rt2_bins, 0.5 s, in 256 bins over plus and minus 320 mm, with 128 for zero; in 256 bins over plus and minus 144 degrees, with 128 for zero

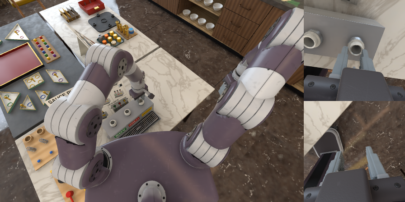R 331 -457 1069, -1 0 -100, 1 -100 0, 48. L 412 1 958, 0 1 -100, 54 -84 -1, 28. Base. Camera 6 -12 1696, 46 -7 -89, -15 -99 0

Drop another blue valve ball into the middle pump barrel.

0 128 128 128 128 128 128 123 115 167 130 128 128 128 180 128 128 128
